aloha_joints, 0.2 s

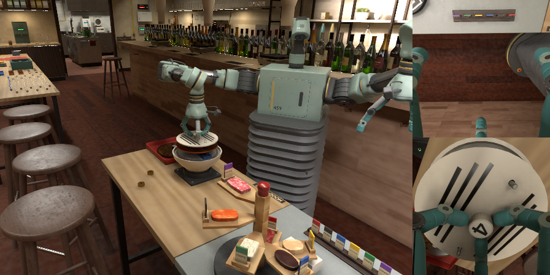R joints 107 64 -98 127 -116 111 -127, 377 -298 953, 0 0 -100, 90 -44 -1, 36, tips 0 -26 132, 22 13 132, -23 13 132. L joints 127 44 -108 70 -119 135 -115, 527 363 1141, 0 0 -100, 0 -100 0, 142, tips 0 82 147, 71 -41 147, -71 -41 147. Torso joints 305. Base. Camera 1375 259 1411, -82 -43 -37, -46 89 0
[2.210, 0.772, -1.881, 1.229, -2.078, 2.362, -2.012, 1.00, 0.000, 0.082, 0.147, 0.071, -0.041, 0.147, -0.071, -0.041, 0.147, 1.873, 1.116, -1.718, 2.218, -2.019, 1.938, -2.221, 0.25, 0.000, -0.026, 0.132, 0.022, 0.013, 0.132, -0.023, 0.013, 0.132, 0.305, 0.000, 0.000, 0.000]

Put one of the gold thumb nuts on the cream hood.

[2.210, 0.772, -1.881, 1.229, -2.078, 2.362, -2.012, 1.00, 0.000, 0.082, 0.147, 0.071, -0.041, 0.147, -0.071, -0.041, 0.147, 1.941, 1.105, -1.705, 2.181, -1.986, 2.007, -2.274, 0.25, 0.000, -0.026, 0.133, 0.022, 0.013, 0.132, -0.022, 0.013, 0.132, 0.305, 0.000, 0.000, 0.000]
